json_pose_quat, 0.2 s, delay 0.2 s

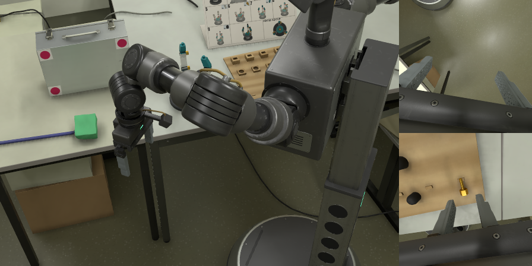R 77 -567 56, 0 0 -100, -75 -66 0, 36. L 359 455 483, 0 0 -100, 0 100 0, 110. Base. Camera -198 1213 1494, 31 -63 -71, -91 -42 -3
{"right": {"position": [0.077, -0.567, 0.056], "rotation": [0.001, -0.911, 0.411, 0.003], "gripper": 0.036}, "left": {"position": [0.359, 0.455, 0.483], "rotation": [0.000, 0.000, -1.000, 0.000], "gripper": 0.110}, "base": [0.000, 0.000, 0.000]}

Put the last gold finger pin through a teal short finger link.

{"right": {"position": [0.078, -0.568, 0.039], "rotation": [0.001, -0.913, 0.407, 0.003]}}
